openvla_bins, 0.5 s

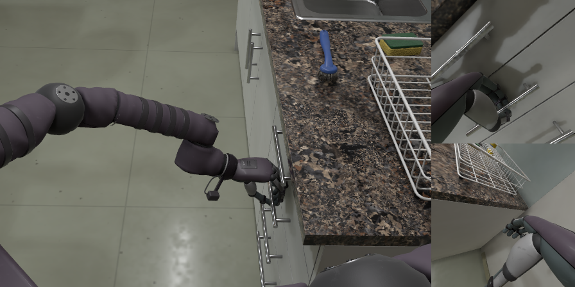R 448 278 777, -5 75 66, 69 -46 56, 114, tips 15 -24 137, 21 109 141, 4 109 141, -13 110 136, -28 111 118. L 147 146 1320, 46 65 60, -89 35 30, 0, tips 15 -34 138, 21 -47 138, 4 -46 139, -13 -48 136, -28 -53 122. Camera 1011, 5 -75 -67

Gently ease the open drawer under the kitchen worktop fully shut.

128 128 128 128 128 128 255 128 128 128 128 128 128 128 128 128 128 128 128 128 128 128 108 108 110 128 128 128 75 127 135 128 127 118 129 129 119 128 129 124 127 129 123 127
